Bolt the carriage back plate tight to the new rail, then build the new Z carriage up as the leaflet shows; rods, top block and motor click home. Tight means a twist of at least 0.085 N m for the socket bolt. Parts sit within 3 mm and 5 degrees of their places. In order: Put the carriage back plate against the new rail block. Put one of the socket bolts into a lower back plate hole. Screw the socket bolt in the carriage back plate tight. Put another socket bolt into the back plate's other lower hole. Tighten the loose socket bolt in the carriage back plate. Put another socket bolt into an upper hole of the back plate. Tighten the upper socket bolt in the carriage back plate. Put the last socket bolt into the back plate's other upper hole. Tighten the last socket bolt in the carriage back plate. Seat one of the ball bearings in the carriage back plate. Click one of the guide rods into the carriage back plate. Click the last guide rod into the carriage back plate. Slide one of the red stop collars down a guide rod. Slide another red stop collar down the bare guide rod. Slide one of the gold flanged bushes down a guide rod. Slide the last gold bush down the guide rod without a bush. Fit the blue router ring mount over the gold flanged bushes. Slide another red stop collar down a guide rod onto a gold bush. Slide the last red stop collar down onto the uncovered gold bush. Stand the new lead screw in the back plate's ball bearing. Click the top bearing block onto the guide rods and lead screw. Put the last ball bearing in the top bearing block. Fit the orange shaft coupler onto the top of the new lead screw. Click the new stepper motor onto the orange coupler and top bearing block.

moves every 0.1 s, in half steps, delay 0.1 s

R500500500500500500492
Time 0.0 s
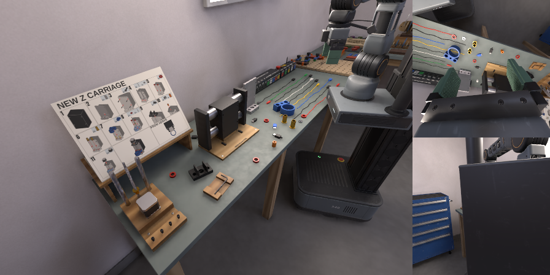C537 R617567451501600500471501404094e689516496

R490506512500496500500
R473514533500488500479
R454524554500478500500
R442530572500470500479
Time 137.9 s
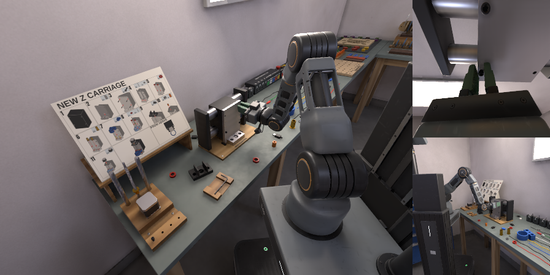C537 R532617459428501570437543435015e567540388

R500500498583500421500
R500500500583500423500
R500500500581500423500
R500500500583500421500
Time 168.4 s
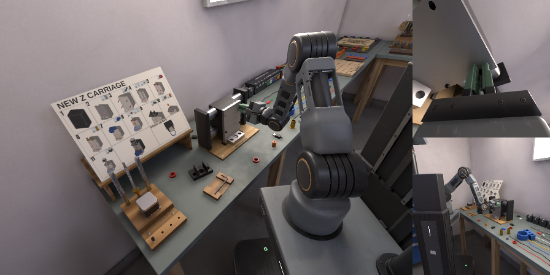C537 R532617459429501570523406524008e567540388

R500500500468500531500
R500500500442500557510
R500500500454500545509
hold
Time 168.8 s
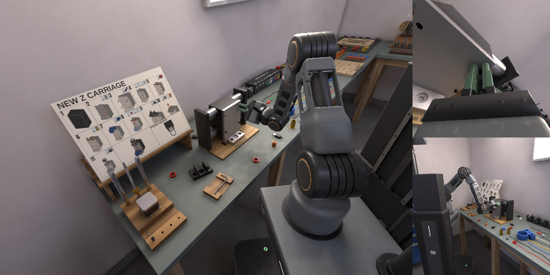C537 R532617459429500570546424547009e567540388

R500500500496500503500
hold
hold
hold
hold
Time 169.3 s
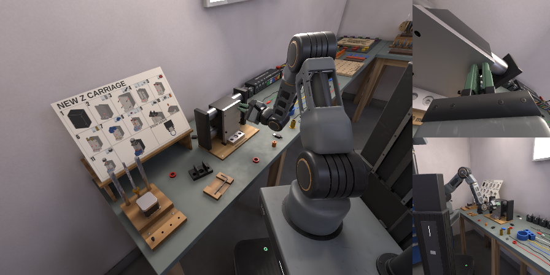C537 R532617459429500570547426548008e567540388

hold
hold
R499500496498500500500
R506498485496502499500
R507494469491504493500
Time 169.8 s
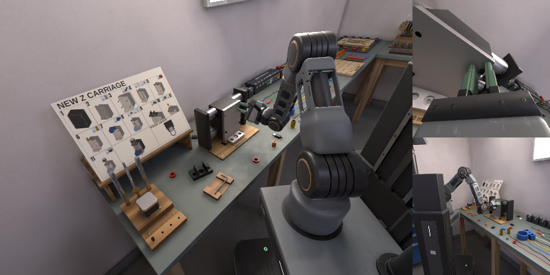C537 R532617458429502570547426549017e567539387

R484482448486504486500
R455470432483502480500
R436466425483500480500
R430470424483498480500
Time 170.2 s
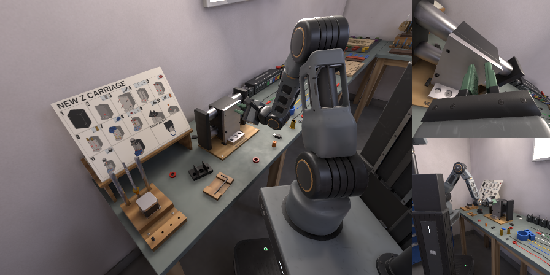C537 R525612445432518571539427556017e562527372

R425476422485494480500
R421482423487490482500
R421492423487488484500
R419500423487486484500
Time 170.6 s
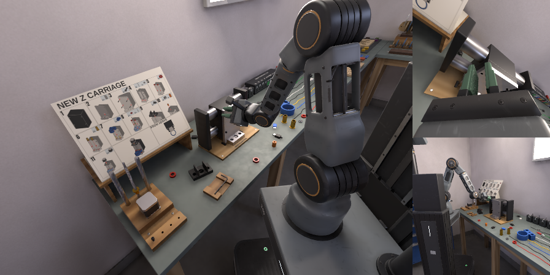C537 R508608429431534564525429566017e558519354

R419508421485484482500
R421516423485482482500
R425526422485482482500
R427532420483484480503
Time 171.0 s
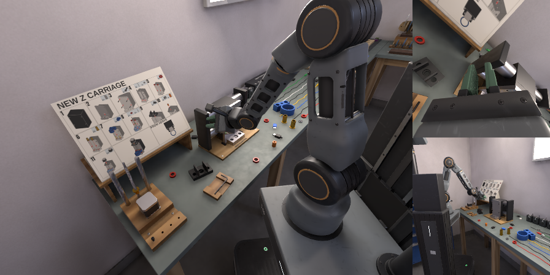C537 R494611415430548553510433574017e556518348

R431538418483484478500
R433542419482484476500
R437546419482484474500
R441546416484486472500
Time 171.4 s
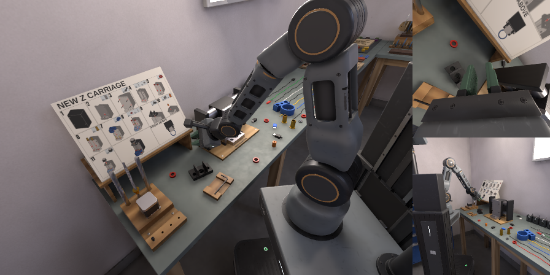C537 R478620395436567536489445583020e549518345

R448546411484486472500
R452542408485486470500
R461534401487488470500
R470524395488488472500
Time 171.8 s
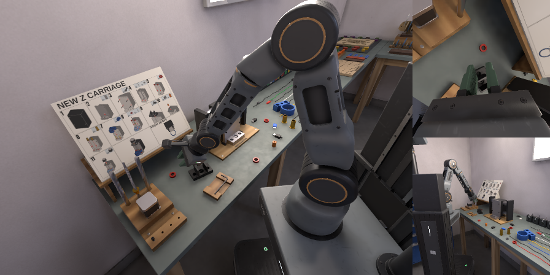C537 R467629376449583523470458586020e540520343

R479520390488488472500
R481522388488486472500
R475528390487488470500
R470532395489490469500
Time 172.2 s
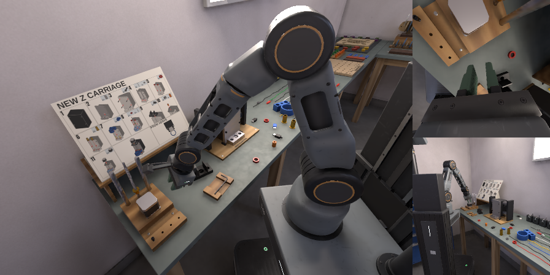C537 R464632356464593513457472586020e536521338

R465536402489492469500
R459538407489492469500
R454540412489494469500
R451540418492496473500
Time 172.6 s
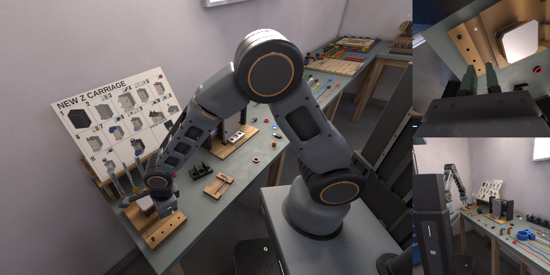C537 R454641333489599503447491584020e519531331

R460540437493498481500
R473536458496498486500
R487522480
hold
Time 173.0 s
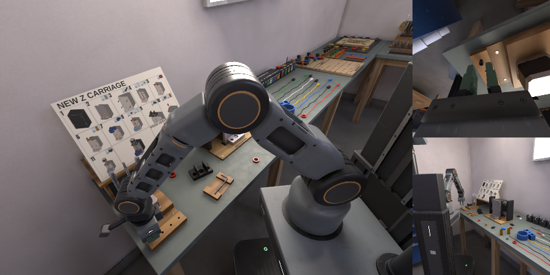C537 R448648323501600500445500583020e509539327

hold
hold
hold
hold
R498510502500500500497
